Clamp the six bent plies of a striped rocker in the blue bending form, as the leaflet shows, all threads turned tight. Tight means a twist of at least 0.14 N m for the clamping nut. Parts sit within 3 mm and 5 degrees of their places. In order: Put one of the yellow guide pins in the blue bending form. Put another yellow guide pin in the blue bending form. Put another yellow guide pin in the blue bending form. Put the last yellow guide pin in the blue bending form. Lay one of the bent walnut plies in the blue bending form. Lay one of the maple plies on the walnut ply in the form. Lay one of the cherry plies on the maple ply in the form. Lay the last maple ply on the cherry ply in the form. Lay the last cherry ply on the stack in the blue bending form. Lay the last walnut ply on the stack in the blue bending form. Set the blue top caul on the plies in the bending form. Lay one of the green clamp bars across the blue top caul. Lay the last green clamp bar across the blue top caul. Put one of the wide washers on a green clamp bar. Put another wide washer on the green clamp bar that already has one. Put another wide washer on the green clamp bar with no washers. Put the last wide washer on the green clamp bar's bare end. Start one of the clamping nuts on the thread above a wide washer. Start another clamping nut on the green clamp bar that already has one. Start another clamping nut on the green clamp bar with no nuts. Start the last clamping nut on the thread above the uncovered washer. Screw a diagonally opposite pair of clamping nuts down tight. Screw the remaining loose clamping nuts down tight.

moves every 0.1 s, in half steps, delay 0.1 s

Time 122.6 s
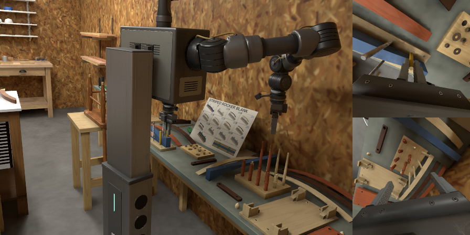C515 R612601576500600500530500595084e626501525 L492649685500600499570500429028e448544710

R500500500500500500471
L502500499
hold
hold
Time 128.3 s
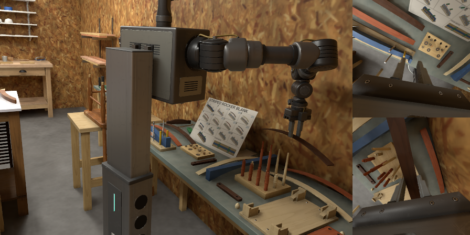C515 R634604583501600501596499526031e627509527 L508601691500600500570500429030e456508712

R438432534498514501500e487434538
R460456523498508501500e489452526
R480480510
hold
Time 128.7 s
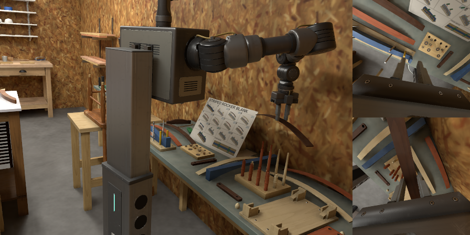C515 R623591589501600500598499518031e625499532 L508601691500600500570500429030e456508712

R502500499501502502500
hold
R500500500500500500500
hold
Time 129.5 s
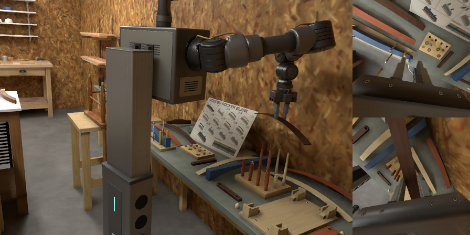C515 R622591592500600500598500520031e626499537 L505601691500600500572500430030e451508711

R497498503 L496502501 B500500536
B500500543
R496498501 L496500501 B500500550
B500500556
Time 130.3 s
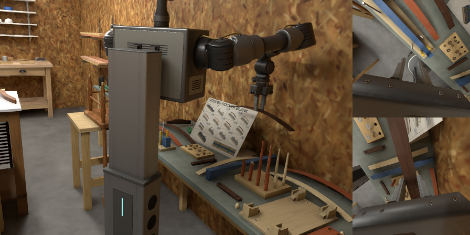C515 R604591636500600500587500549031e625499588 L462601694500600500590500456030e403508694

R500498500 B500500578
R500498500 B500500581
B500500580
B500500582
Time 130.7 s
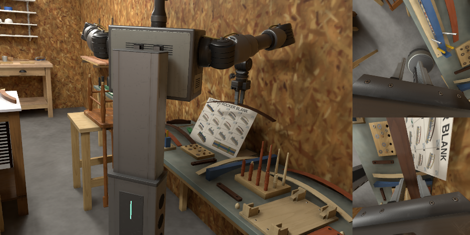C515 R582591664500600500573500569031e613499623 L430601687500600500598500478030e372508672

B500500581
B500500581
B500500578
B500500574
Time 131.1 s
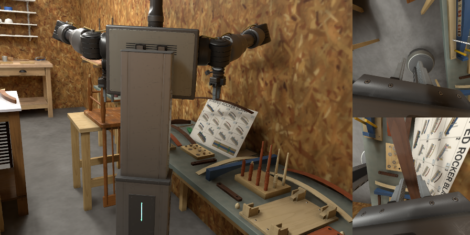C515 R553591687500600500554500584031e593499654 L400601671500600500600500503030e347508644

B500500572
B500500566
B500500562
B500500557
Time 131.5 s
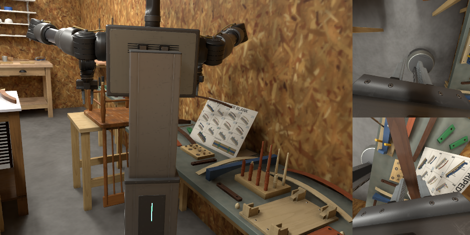C515 R523591700500600500535500594031e571499676 L377601652500600500597500524030e332508615

R502500499 B500500549
R504500499 B500500542
L503498501 B500500535
B500500528
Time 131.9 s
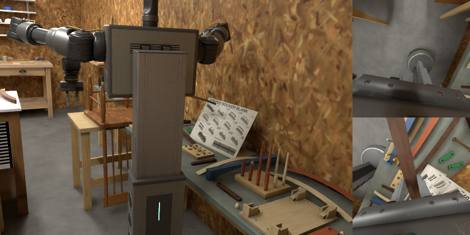C515 R503591705500600500521500598031e554499688 L365601637501600500592500538030e326508595

B500500520
B500500511
R504500500 L503500501
R504500500
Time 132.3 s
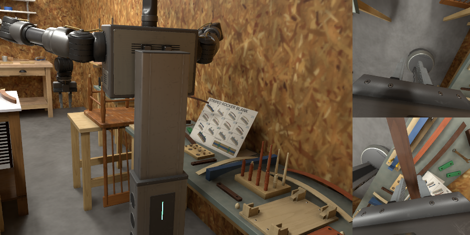C515 R495591706500600500515500599031e549499691 L361601631500600500590500543030e325508589

hold
hold
hold
hold
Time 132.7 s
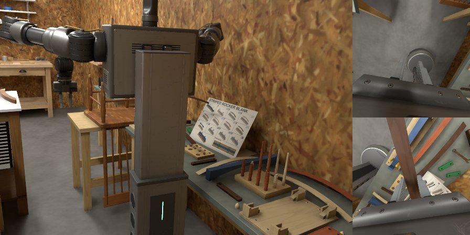C515 R496591707500600500515500599031e550499690 L361601631500600500590500543030e325508589

R488516518500514500500
R476536542500530500500
R465558564500546500500
R455568576500556500500
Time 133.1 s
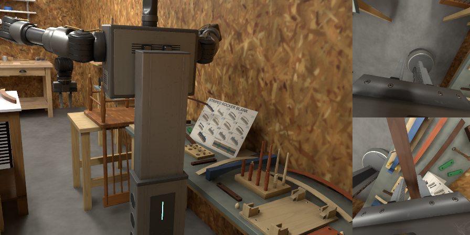C515 R492596712500600500530500596031e543504693 L361601631500600500590500543030e325508589

R452572580502560499500
R451572580502562499500
R452570580503560501500
R455570576503558501500
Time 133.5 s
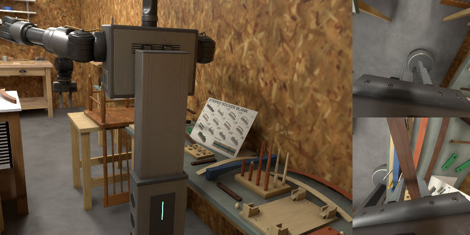C515 R482611729500600499567501574031e523519694 L361601631500600500590500543030e325508589

R465558562502546499500e389562482
R473544545502534499500
R483522526504518499500
hold
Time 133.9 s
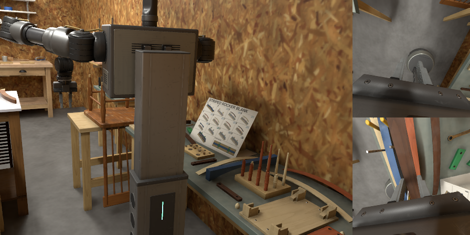C515 R475623740500600499586500550031e504530690 L361601631500600500590500543030e325508589

hold
hold
hold
R485504478501500502500
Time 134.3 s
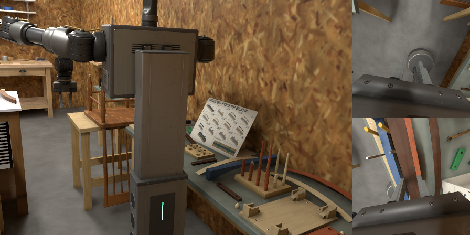C515 R475623741500600500587500550031e504530690 L361601631500600500590500543030e325508589

R468506453503500503500
R456504434506500504500
R454506428506500504500
R464516437509500505500
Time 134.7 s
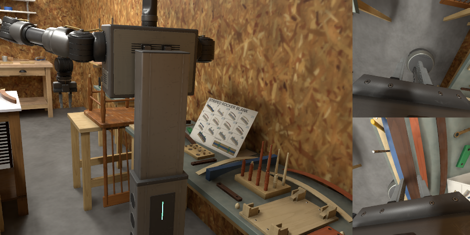C515 R468624731499600504587500550031e512528692 L361601631500600500590500543030e325508589

R478526457509500507500
R491534478507500508500
R499538492504500505500
R502540499
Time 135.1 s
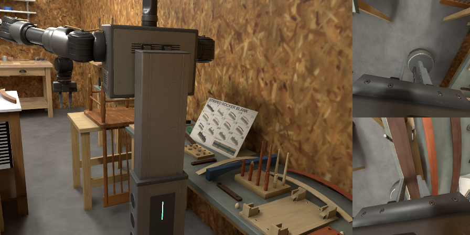C515 R464630723494599509587500550031e517532693 L361601631500600500590500543030e325508589

R502540499
R499540498
R500538500
R501532497503500501500
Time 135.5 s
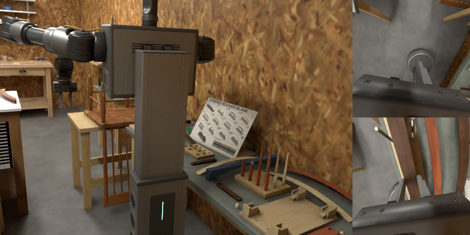C515 R464638723494599510587500549031e515538691 L361601631500600500590500543030e325508589

R504524494
R505518491499500498500
R504516494495500498500
R501526497490500496500
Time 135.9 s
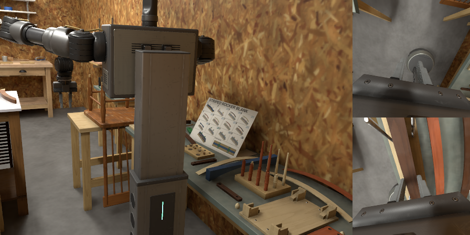C515 R465642722494599511587500549031e514540691 L361601631500600500590500543030e325508589

R501538502486500493500
R500550504484500492500
R499556509485500491500
R499548507
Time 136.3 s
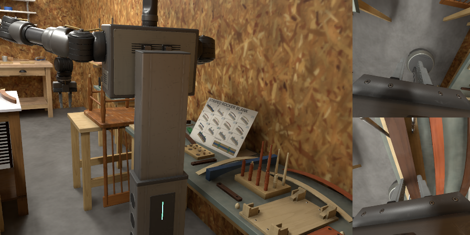C515 R464645722499600502587500550031e503544687 L361601630500600500590500543030e325508590

hold
hold
hold
R503524503
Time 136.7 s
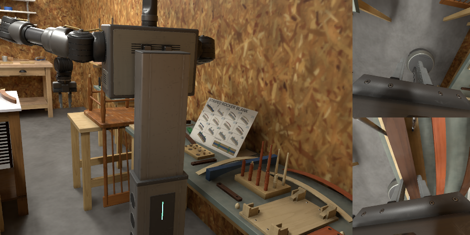C515 R464645722500600501587499550031e501545686 L361601630500600500590500543030e325508589

R503512503
R501498504
R501488504
R502486499
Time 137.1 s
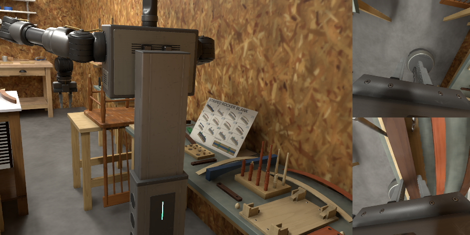C515 R464645723500600500587500550031e503543688 L361601631500600500590500543030e325508589

hold
hold
hold
hold
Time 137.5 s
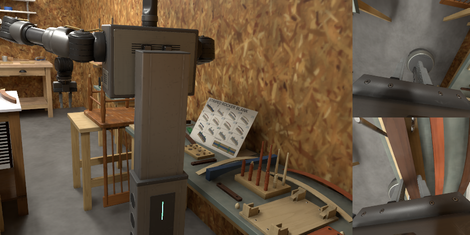C515 R464643723500600500587500549031e503542688 L361601631500600500590500543030e325508589

hold
hold
hold
R497500503498500501500
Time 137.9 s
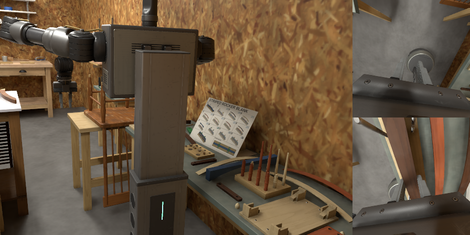C515 R464644723500600500587500549031e503542688 L361601631500600500590500543030e325508589

R495500509497500499500
R494500511
R493498509499498498500
R495498504
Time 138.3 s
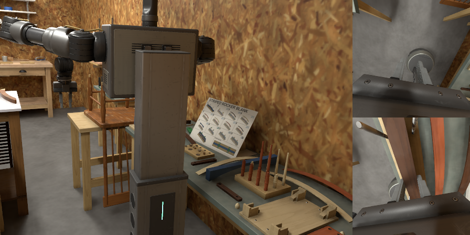C515 R463644724501600498587500550031e498543686 L361601631500600500590500543030e325508589

hold
R500500500500500500500
hold
hold
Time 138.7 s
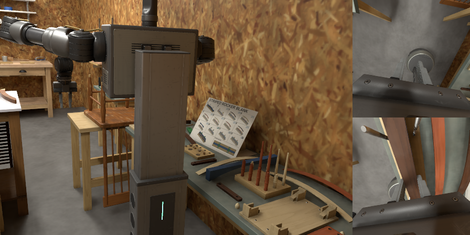C515 R462644725501600498587500550031e497544685 L361601631500600500590500543030e325508589

hold
R503504501497500499500
R503508501
R500510500497500499500
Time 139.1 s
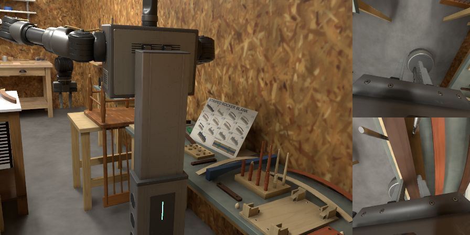C515 R463644725502600497587500550031e494545684 L361601631500600500590500543030e325508589

R498510501497500499500
R500510500497500497500
R499508503
hold
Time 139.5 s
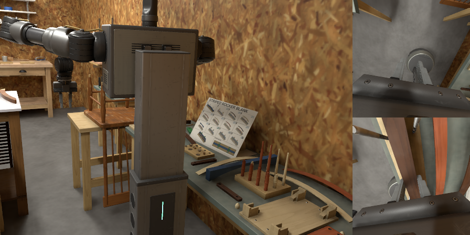C515 R463646725503600495587500550031e488549679 L361601631500600500590500543030e325508589

R500502500
hold
hold
hold
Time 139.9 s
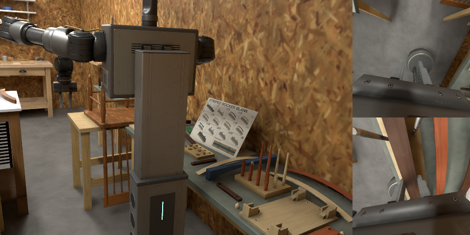C515 R462647726503600495587500550031e488549679 L361601631500600500590500543030e325508589

hold
R502500499499500498510
R502500499499500498506
hold
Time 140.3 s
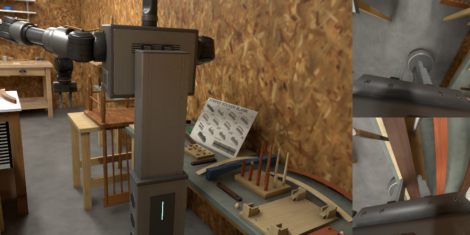C515 R463647726503600495587500550037e487550678 L361601631500600500590500543030e325508589

hold
R501500497
R501498497506500504500e553476535
R500492500514500507500e593462553
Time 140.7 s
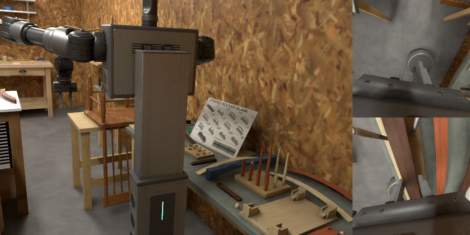C515 R463647725503600496587499550037e490548681 L361601631500600500590500543030e325508589

R498482505518500512500e602468549
R497484503516500513500
R498490501510500509500
R497496499
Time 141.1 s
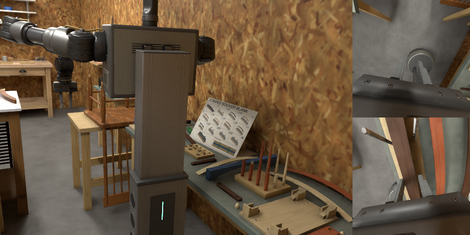C515 R463644726495600507587500550037e507544688 L362601631500600500590500543030e325508589

hold
hold
hold
hold
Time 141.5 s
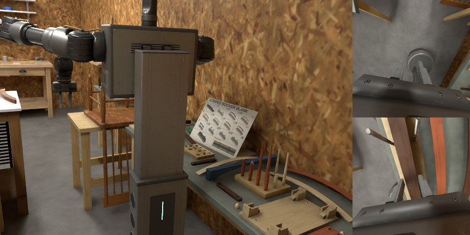C515 R462644726495600507587501550037e507543689 L361601631500600500590500543030e325508589

R502500499500500500463
hold
hold
hold
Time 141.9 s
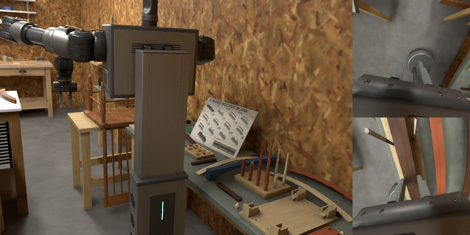C515 R462644726495600507587500550031e507543688 L361601631500600500590500543030e325508589

hold
R503498497502500499500
R507496491
R507496486502500499500
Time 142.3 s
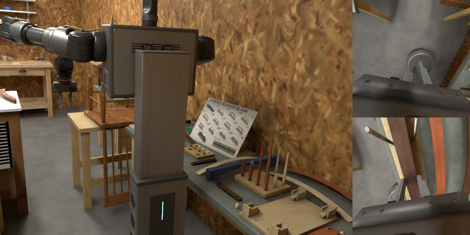C515 R463644725496600508587500550031e509543689 L361601631500600500590500543030e325508589

R507498486
R507500486
R508502488
R507502491
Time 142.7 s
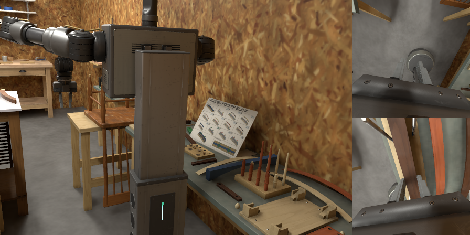C515 R464644723496599509587499550031e512543690 L361601631500600500590500543030e325508589

R505504491500500500500
R505504491
hold
hold
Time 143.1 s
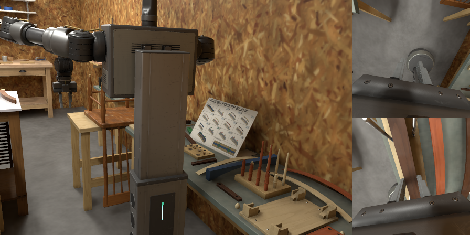C515 R464644722495599510587499550031e513543690 L361601631500600500590500543030e325508589

hold
R505516496492500497500
R502528499489500494500
R500532500485500491500
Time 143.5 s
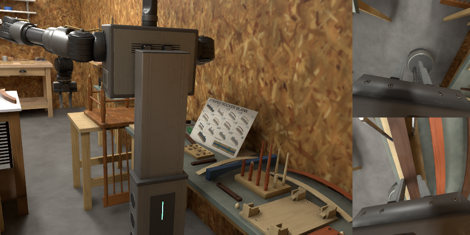C515 R464646723497600506587500550031e509544689 L361601631500600500590500543030e325508589

R500530500488500492500
R499518498
hold
hold
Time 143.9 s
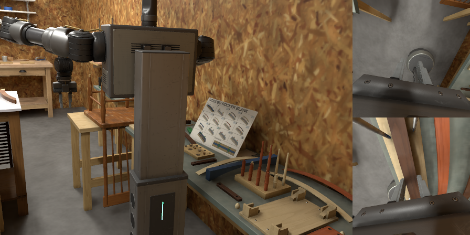C515 R463650723500600501587499550031e499548685 L361601631500600500590500543030e325508590

hold
R504502499497500499500
hold
hold
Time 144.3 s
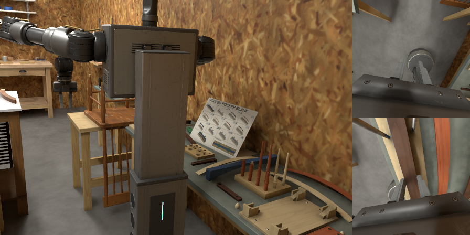C515 R464650724500600500587500550031e499549684 L361601631500600500590500543030e325508589

hold
hold
R501498497500500500517
hold
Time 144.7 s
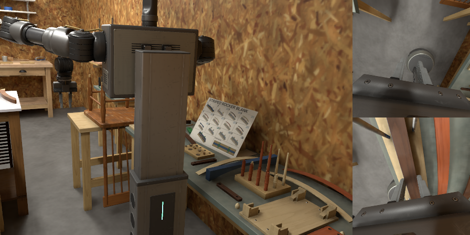C515 R464650724500600501587499550031e499548684 L361601631500600500590500543030e325508589

R501500497
hold
R500496500
R500474500
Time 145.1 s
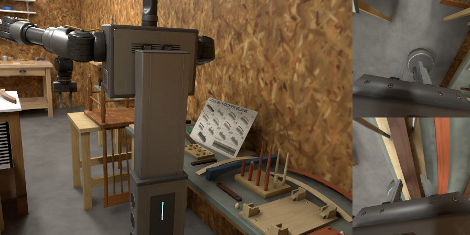C515 R464650723500600500587499550048e499548685 L361601631500600500590500543030e325508589

R502450499
R517436489
R535434475
R554430459
